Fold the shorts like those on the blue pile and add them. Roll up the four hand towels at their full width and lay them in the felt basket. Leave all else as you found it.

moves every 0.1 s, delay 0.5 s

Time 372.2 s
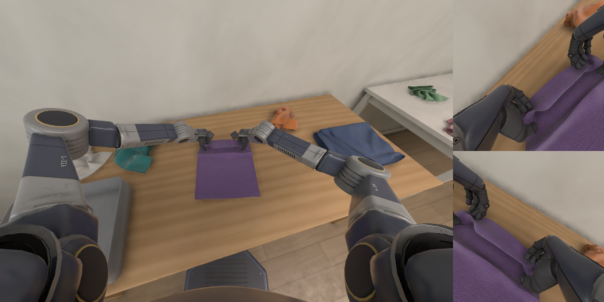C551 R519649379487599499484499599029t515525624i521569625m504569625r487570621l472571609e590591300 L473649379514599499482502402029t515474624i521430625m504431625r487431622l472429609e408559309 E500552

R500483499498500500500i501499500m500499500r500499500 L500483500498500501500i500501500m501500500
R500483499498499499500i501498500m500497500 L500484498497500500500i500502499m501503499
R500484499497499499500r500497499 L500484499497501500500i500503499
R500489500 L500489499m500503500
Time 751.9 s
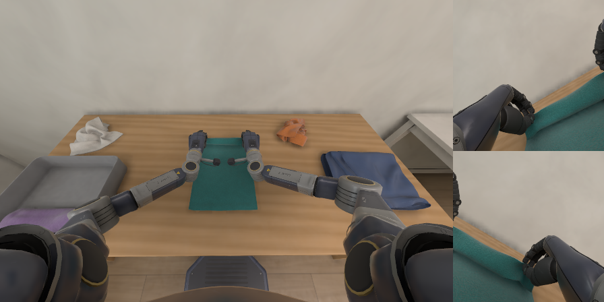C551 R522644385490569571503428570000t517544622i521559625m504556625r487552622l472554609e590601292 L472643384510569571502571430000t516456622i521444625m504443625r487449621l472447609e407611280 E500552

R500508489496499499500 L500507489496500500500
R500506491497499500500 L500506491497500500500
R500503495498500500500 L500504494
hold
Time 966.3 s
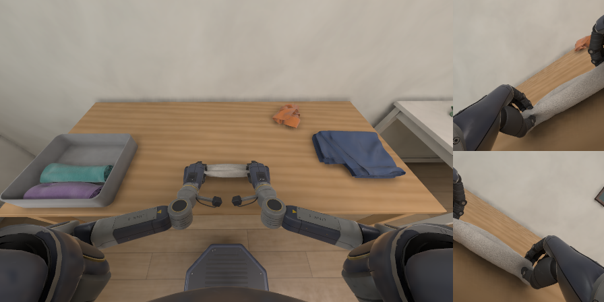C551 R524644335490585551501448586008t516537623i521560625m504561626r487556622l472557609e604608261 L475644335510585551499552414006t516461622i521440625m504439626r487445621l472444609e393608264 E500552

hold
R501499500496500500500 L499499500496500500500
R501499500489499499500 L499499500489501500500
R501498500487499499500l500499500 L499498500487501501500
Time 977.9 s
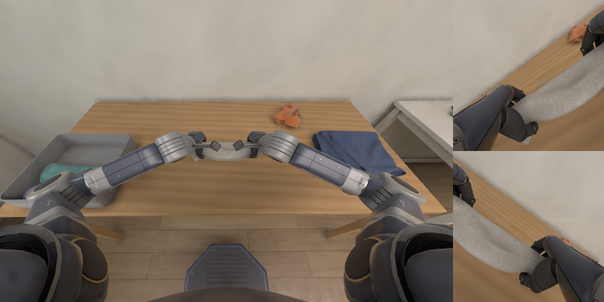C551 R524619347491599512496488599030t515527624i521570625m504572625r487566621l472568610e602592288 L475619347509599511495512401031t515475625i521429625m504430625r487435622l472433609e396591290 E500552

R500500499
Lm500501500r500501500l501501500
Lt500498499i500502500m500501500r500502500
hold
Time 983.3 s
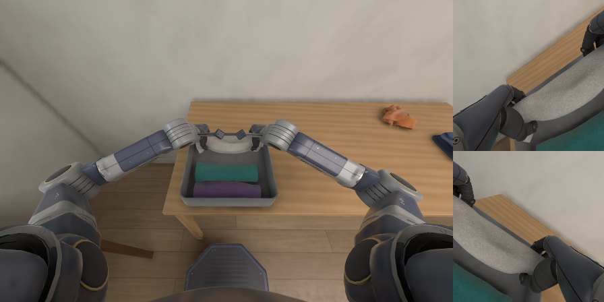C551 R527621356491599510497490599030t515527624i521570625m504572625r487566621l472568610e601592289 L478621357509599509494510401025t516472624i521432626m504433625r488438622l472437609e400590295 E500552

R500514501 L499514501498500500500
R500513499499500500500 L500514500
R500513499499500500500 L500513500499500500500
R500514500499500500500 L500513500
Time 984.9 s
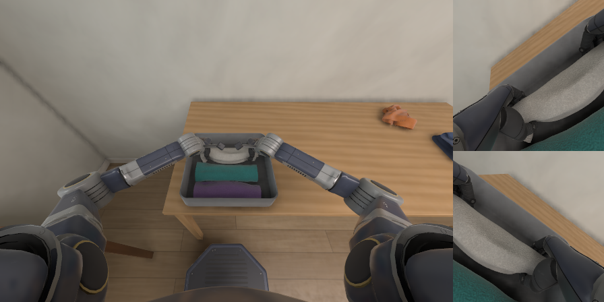C551 R527648361491600499496500600030t515527624i521570625m504572625r487566621l472568610e596599287 L478648362509600499493500400025t516472624i521432626m504432625r488438622l472437609e405598293 E500552

L499500500
R499499499
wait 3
R500499499t500499500 L500499498499500500500
R499498498499500500500t500498500i500501500r500501500l500502500 L500498497t499500500r500499500l500498500
R499498496t500491501i500506501m500505501r500509501l500509500 L500498496t499508501i500494500m500493501r500490500l500489500
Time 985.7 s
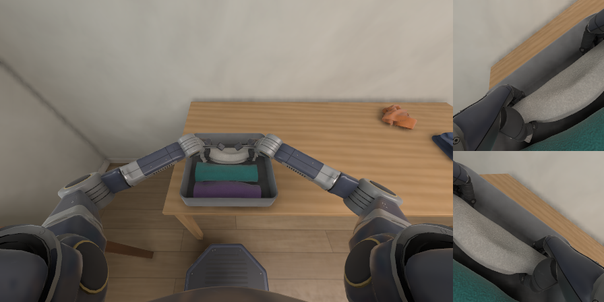C551 R527649361491600500497500600030t515527624i521570625m504572625r487566621l472568610e596600287 L478649362509600500493500400025t516472624i521432626m504432625r487438622l472437609e405599293 E500552

R500499496t500493500i500504500m500502500r500508500 L500499496t500505500i500498500m500497500r500492500l500491500
R500499496t500486500i500511500m500510500r500515500l500515499 L500500496t500513500i500490500m500489500r500489500l500485500
R500499496t500497500i500502500m500501500r500504500l500504499 L500499496t500503500i500499500m500499500r500496499l500496500
R500500496t500491500i500509500m500509500r500510500l500509500 L500499496t500509500i500492500m500492500r500490499l500491500
R500500496t500498500i500502500m500502500r500502500l501502500 L500499496t500501500i500499500m500499500r500496500l500498499
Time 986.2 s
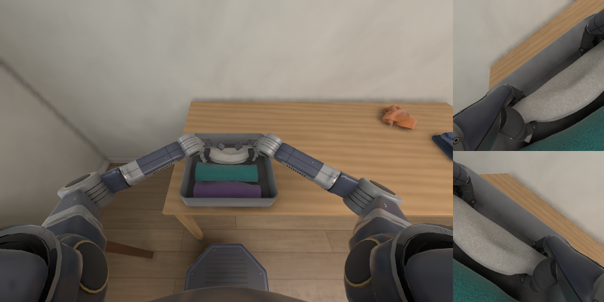C551 R527648361491600499497501600031t515525624i521571625m504572625r487567621l472569610e596600288 L478648362509600499493499400026t515473624i521432626m504432625r487437622l472436609e405598293 E500552

R500499496t500489500i500511500m500511500r500511500l501510499 L500499496t500510500i500490500m500490500r500489500l500490499
R500499496t500497500i500502500m500502500r500502500l501502500 L500500496t500501500i500498500m500498500r500498500l500496500
R500499496t500490500i500509500m500509500r500509500l500506499 L500500496t500509500i500491500m500491500r500491500l500491500
R500499497t500496500i500503500m500504500r500504500 L500499497t500502500i500498500m500498500r500497500l500498500
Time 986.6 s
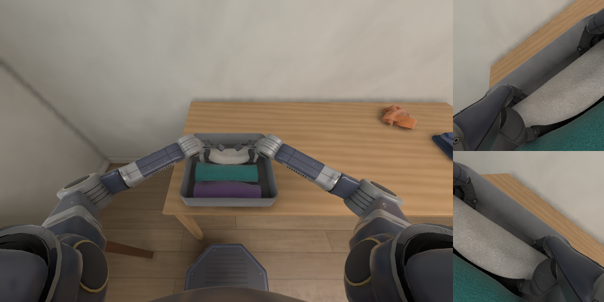C551 R527648360491600499497501600049t515515625i521579625m504579625r487579622l472581609e596600287 L478648360509600499493499400043t515482625i521424626m504424626r487426622l472423610e405599292 E500552

R500499497t500492500i500508500m500508500r500508500l499507498 L500499497t500511500i500490500m500490500r500489500l500493498
R500500496t500496500i500504500m500504500l500504498 L500499496t500504500i500497500m500496500r500496500l501499500
R500500496t500494500i500505500m500505500r500505499l500505498e502498501 L500500496t500511499i500490499m500490499r500490500l501493498
R500499496t500495500i500504500m500505500r500505499l500505498 L500500496t500506499i500495499m500495499r500495500e499497502
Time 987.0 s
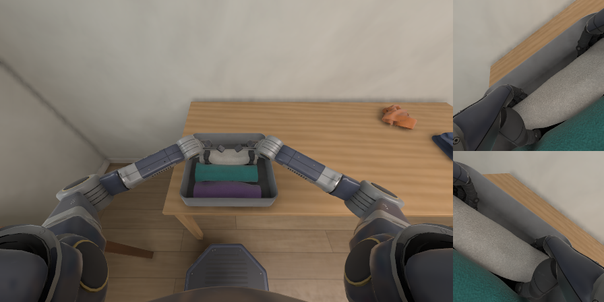C551 R527648358491600499496501600064t515507625i521587626m504586625r487587622l473589609e597601286 L478648359509600499493499400056t515488625i521418626m504418626r487418622l472414609e404599291 E500552

R500499496i500504500l499506497 L500499496t500508500i500492500m500492500r500493500l500493497e499497501
R499500496r500502500l500503499 L500499496t500504500i500496500m500497500r500497500l499496498
R499500496 L500499496m500497500l499496498
R500499496r500498500l499500500 L499499496m501500500l500499500
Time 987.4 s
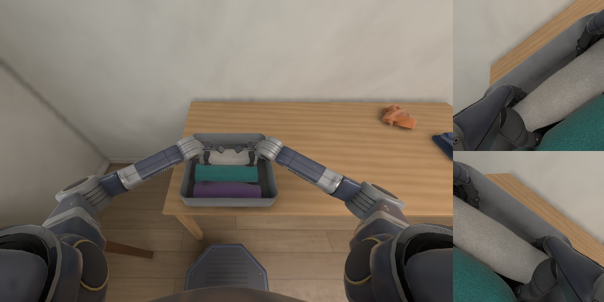C551 R527648357491600499497501600079t515500625i521594626m504594625r487595622l473593608e597601285 L478648358509600499493499400071t515496625i521410626m504410626r487409622l472408608e404599291 E500552

R500499495t500504500i500498500m500498500r500494500l500496502 L499499495m501500500
R500499495t500501500m500499500r500499500l499500500 L500500495t500499500m500501500r500502500l500499500
R500499495t500504500m500498500r500496500l500497501 L500500495t500500499i500501500r500501500l500501500
R500500496t500498500m499500500r500503500l500502499 L500500495t500500499
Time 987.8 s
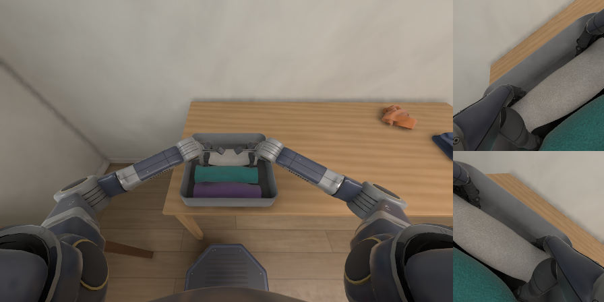C551 R526648356491600499497501600088t515496625i521599626m504598625r487599621l472598606e598600285 L478648356509600499493499400087t515504625i521402626m504402625r487402622l472403606e403599290 E500552

R500500497t500498499m499500500 Lt500501500r500499500
Rt500496499m500501500 Ll500502501
hold
Rm501500500 Lt500501500
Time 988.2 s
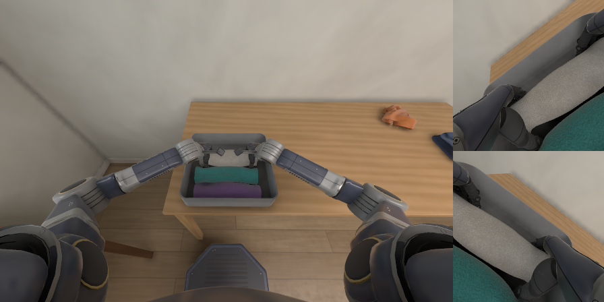C551 R526648354491600499497501600084t515498625i521597626m504597625r487595621l472596607e598601284 L478648355509600499493499400086t515503625i521402625m504402625r487403622l472402606e403600289 E500552

L500499499
Rt500503500r500494500l500497501 Lt500499500i500501500m500501500r500506500l500503501
R500499497t500508501i500497500m500498500 L500499497t500493501i499504501m500502500
R500499496t500502500i499500500m500499500r500496500 L500499496t500499500i499500500m500501500l500501501
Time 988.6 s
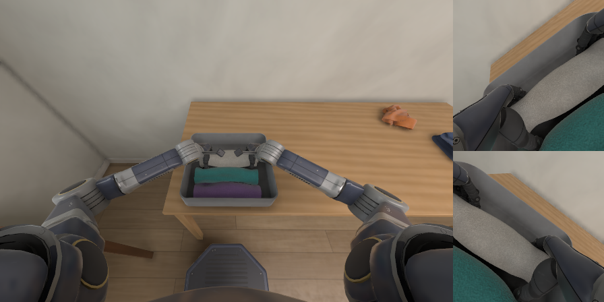C551 R527648353491600499497501600085t515497624i521597626m504597625r487597621l472596607e598601284 L478648354509600499493499400085t515503624i521403625m504403625r487402622l472403606e403600289 E500552

R500499496t500506501i500497500m500497500r500497500l500501500 L500499496t500495500i500503500m500502500r500503500l500501501
R500499497t500501500r500499500l499503499 L500500496t500501499i500500499m500503500r500501500l500500501
R500500497t500502500i500499500m500499500l499502499 L500500496t500499499i500504499m500504500
R500500496t500506500i500497500m500498500r500499500 L499499497t500498500i500505500m500505500r500501500l500501501
R500499496t500499500i500499500m499500500r500498500l500499501 L499499497t500496500i500503500m500502500r500504500l500502501
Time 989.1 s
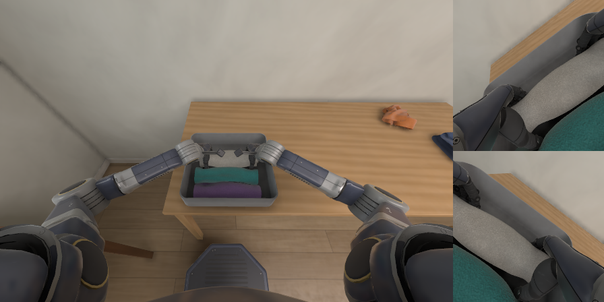C551 R526648353491600499497501600080t515501625i521595626m504596625r487593621l473591609e598601284 L478648354509600499493499400081t515500625i521405626m504404625r487407622l472407607e403600289 E500552

Rt500502500i500497500m500498500r500497500l500498501 L500499498
R500498502t500495499i500500499r500502500l500501500 L500498501t500499500r500501500l500499500
R500498505499500500500t500492499i500503500m500502500r500506500l500505498 L500498505499500500500t500506500i500497500m500497500r500494500l500495498
R500498506t500493499m500502500 L500498506t500507500i500496500m500496500r500493500l500494498
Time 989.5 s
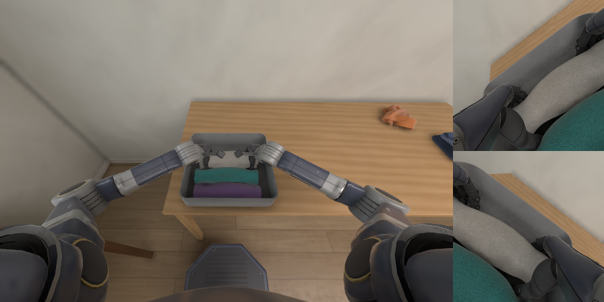C551 R526648352491600499497501600076t515503625i521594626m504594625r487591621l472592608e599602283 L478648353509600499493499400077t515498624i521406625m504406625r487408622l473408608e402600288 E500552

R500498506t500493500i500505500m500505500r500507500l500506497 L500499506499500500500t500508500i500495500m500495500r500492500l500494497
R500498506500500500500i500503500r500504500 L500498505t500506500i500496500m500496500r500495500l500495498
R500496504t500496500i500504500m500504500r500504500l500503498 L500495504t500505500i500496500m500496500r500495500l500496498
R500491502 L500491502l500498499
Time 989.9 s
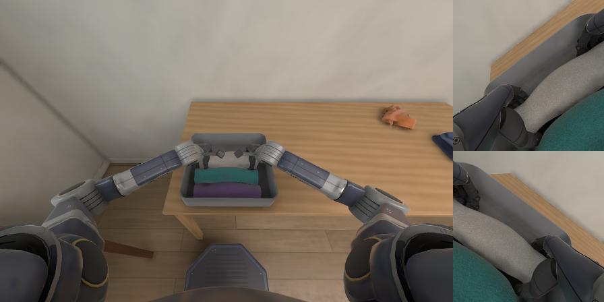C551 R527648352491600498497501600074t515504625i521592625m504593625r487591621l472591609e599602283 L478648353509600498493499400071t515495624i521409625m504408625r487411622l472409609e402600288 E500552

R500487501t500498500i500502500m500503500r500503500l499505498 L500487501t500503500i500497500m500497500r500497500l500498499e499491507
R500485500i500501500 L500486501
R500486500t500498500i500502500m500503500r500503500l499505497e502491507 L500486500t500502499i500498500m500497500r500497500l500498499
R500486500 L501486500t500501500
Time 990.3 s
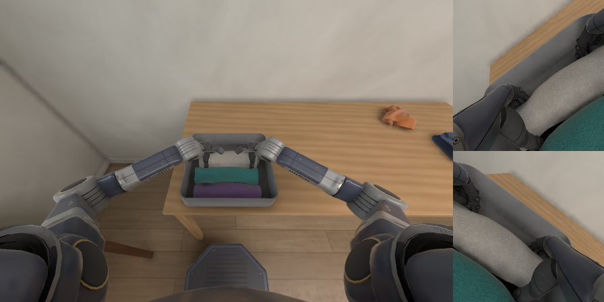C551 R527647355491600497497502600087t515495624i521598625m504598625r487598621l473596607e598601285 L478647356509600497493497400086t515504625i521403625m504403625r487402622l472402605e403599290 E500552

R500484500t501500500i500499500m500499500r501500500l500501499 L501484500t500500499i500500501m500499500r500500499
R500481500i500499500m500499500r500499500 L500481500t499500500m500501500
R500480499501500500500t500501500 L499480499501500500500t500499500m500501500r500501500
R500479499 L499479499i500501500
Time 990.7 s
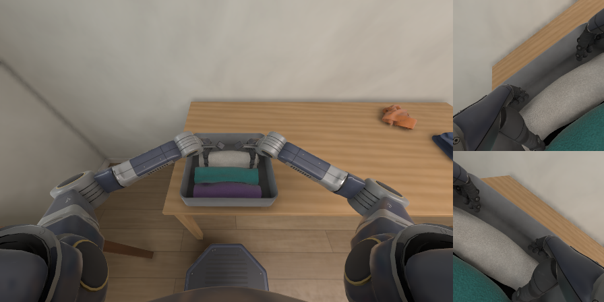C551 R527642356491600497497502600093t515493624i521601625m504601625r487601621l472599605e598599287 L478642357509600497493498400093t515507624i521399625m504400625r487399622l472399604e403596292 E500552

R500479499501500500500t500501500i500499500m500499500r500498500l499502499 L500479499501500500500t500496501r500501500l500501501e499489506
R499479499502500500500 L501479499502500500500t500492501i500502500m500502500e499488506
R499479499 L500479499t500499500i500501500m500501500
R500479499501500500500 L500479499501500500500m500501500
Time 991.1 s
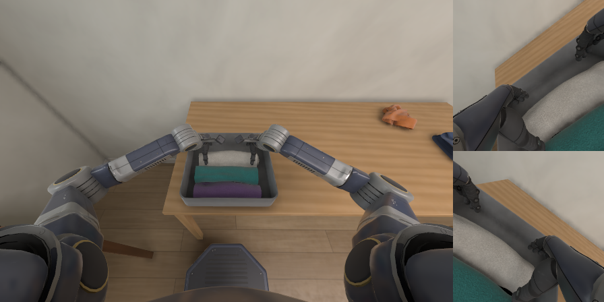C551 R527634356491600498497502600093t515493624i521601625m504601625r488602621l473598606e599595289 L478634357509600497493498400094t515507624i521399626m504399625r487399621l472399604e403593294 E500552

R500483499e502490505 L500483499
R500491499 L500491499t500502500
hold
hold
